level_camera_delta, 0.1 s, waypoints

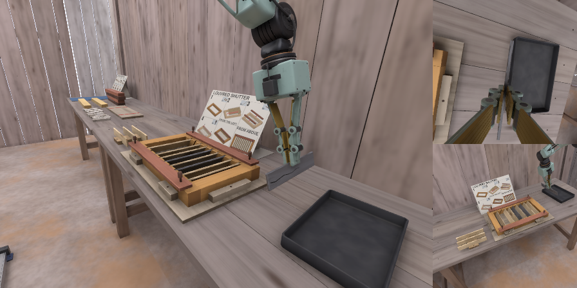R 209 230 546, 20 96 -22, 64 -29 -71, 6. Camera 388, 1 34 94, 100 -3 0

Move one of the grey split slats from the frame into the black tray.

R570520430488499488494
